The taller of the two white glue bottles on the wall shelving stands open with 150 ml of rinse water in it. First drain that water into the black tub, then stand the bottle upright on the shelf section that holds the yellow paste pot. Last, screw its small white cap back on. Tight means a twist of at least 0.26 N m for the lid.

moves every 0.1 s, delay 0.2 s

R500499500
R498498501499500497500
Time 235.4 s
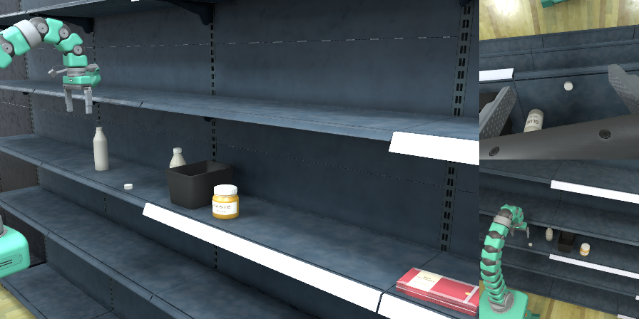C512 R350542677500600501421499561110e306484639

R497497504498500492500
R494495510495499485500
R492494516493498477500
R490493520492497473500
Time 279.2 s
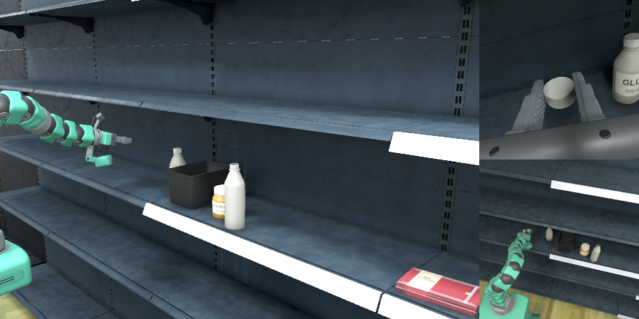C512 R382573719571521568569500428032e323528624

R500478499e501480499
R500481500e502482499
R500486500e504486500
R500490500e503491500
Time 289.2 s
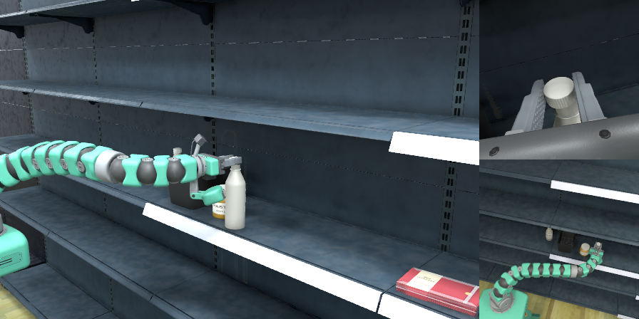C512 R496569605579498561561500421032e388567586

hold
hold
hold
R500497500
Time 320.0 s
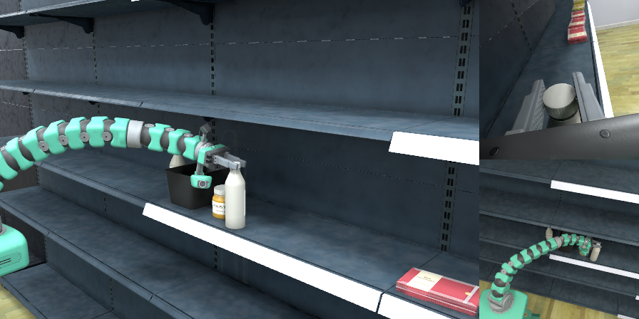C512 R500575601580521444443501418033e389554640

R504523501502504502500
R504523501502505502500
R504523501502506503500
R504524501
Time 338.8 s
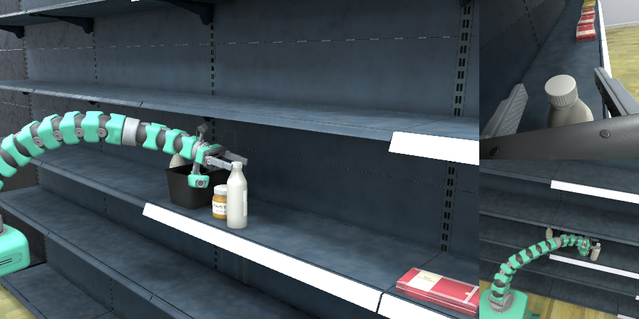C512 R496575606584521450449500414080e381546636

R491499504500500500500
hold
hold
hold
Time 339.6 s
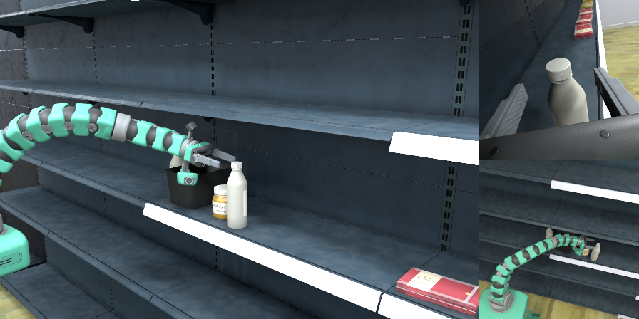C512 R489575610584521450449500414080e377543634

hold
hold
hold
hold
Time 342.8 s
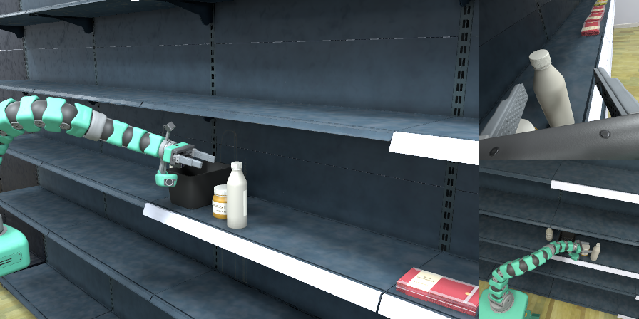C512 R474574608590521462462500408080e363537612

hold
hold
hold
hold
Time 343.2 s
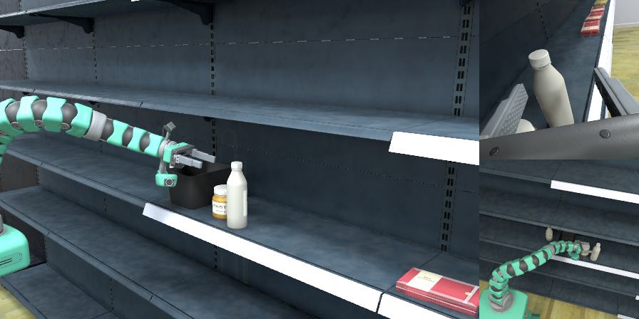C512 R474574608590521462462500408080e363537612

hold
hold
hold
hold
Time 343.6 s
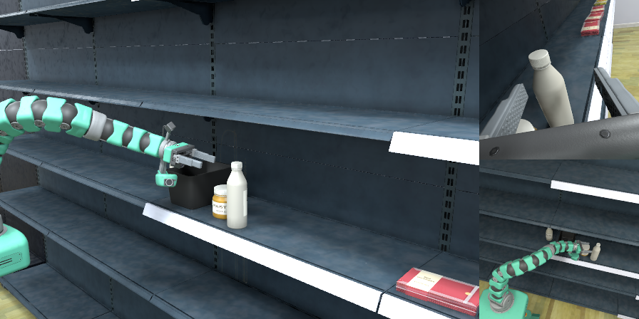C512 R474574608590521462462500408080e363537612

hold
hold
hold
hold
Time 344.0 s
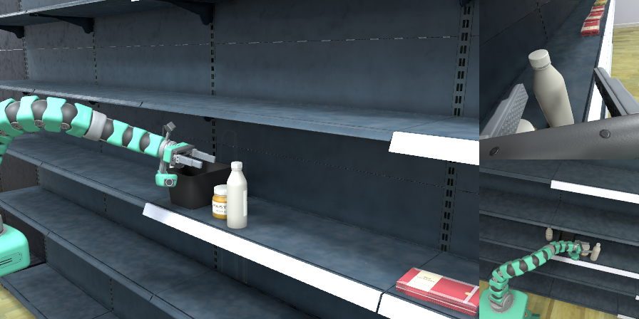C512 R474574608590521462462500408080e363537612

hold
hold
hold
hold
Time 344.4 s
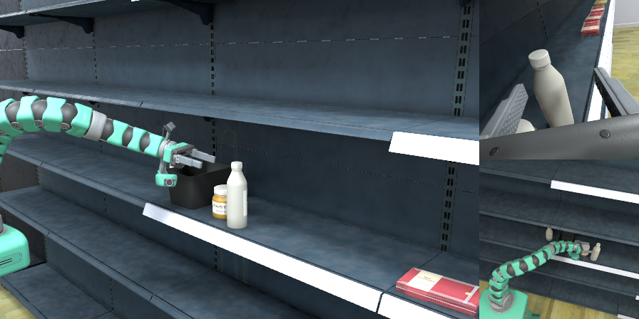C512 R474574608590521462462500408080e363537612

hold
hold
hold
hold
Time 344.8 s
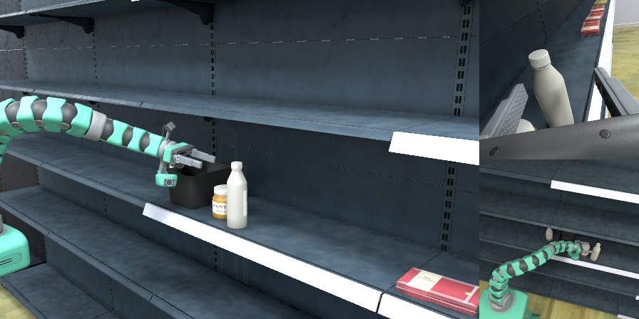C512 R474574608590521462462500408080e363537612

done
